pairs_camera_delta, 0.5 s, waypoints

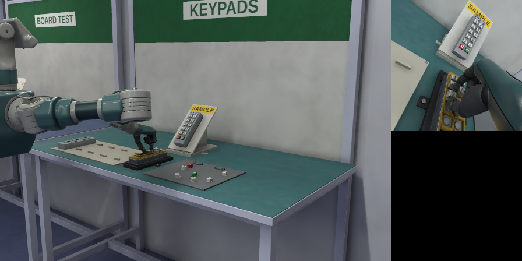R -201 76 1755, 19 89 42, 66 -43 61, 9, tips 15 30 124, 15 64 126, 7 44 68, -10 41 61, -22 40 55. Base. Camera 1300, 0 -98 -20

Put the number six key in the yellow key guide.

position x=+2 y=-11 z=-4 grip=+1 thumb thumb_x=+0 thumb_y=+0 thumb_z=+0 index index_x=+0 index_y=-1 index_z=+0 middle middle_x=+0 middle_y=+0 middle_z=+0 ring ring_x=+0 ring_y=+0 ring_z=+0 little little_x=+0 little_y=+0 little_z=+0
